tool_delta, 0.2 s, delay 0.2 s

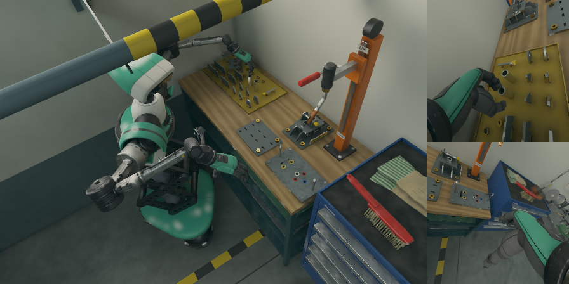R -77 939 631, 0 100 0, 100 0 -1, 96, tips 15 -12 123, 21 106 124, 4 106 125, -13 107 122, -28 104 102. L 33 1101 1476, 1 100 0, -91 1 41, 32, tips 15 -24 124, 24 -70 125, 6 -71 125, -10 -40 66, -21 -39 59. Base. Camera 1217, -11 76 64, 99 15 0

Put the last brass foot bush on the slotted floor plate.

R500500500 L425538515499500509501t500500500i500501500m500500500r500500499l500500500 B500500500
